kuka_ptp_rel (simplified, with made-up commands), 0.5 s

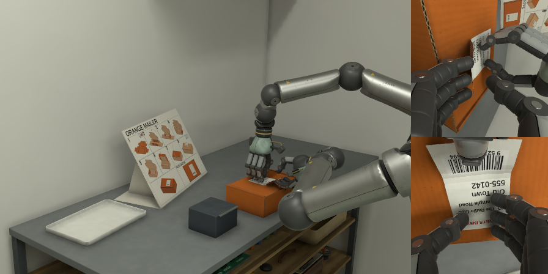R joints 109 16 -125 65 -69 29 61, 665 -177 95, 1 3 -100, 21 98 3, 26, tips 0 -22 145, 23 22 147, 0 21 146, -23 21 146. L joints 57 10 -80 107 -14 -80 -97, 576 -155 117, 82 -28 -49, 46 -18 87, 17, tips 0 17 145, 23 -16 146, 0 -18 145, -23 -16 147. Torso joints 658. Base. Camera -31 1449 721, 48 -84 -27, -86 -50 2

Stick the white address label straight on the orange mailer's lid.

R: GRIP(27.5)
R: SET_thumb({thumb_x 0.0, thumb_y -1.3, thumb_z -0.5})
L: PTP_REL {A1 -0.02, A2 0.13, A3 -0.22, A4 0.50, A5 0.03, A6 -0.38, A7 0.19}
L: GRIP(15.4)
L: SET_middle({middle_x 0.0, middle_y 2.0, middle_z 1.3})
